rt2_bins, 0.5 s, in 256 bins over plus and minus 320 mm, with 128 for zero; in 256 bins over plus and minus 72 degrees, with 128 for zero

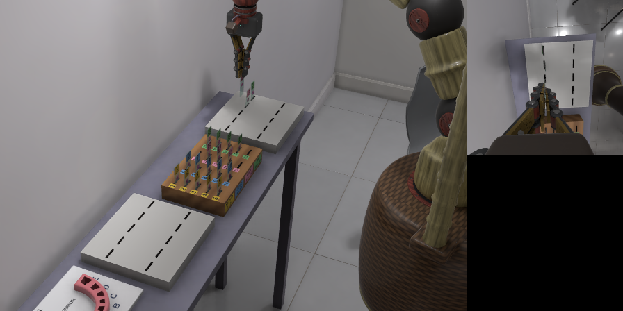R 739 -110 173, 0 0 -100, -96 -28 0, 0. Base. Camera -365 1246 1083, 52 -63 -57, -76 -65 3

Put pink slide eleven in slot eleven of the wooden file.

0 118 164 137 128 128 129 255 128 128 128
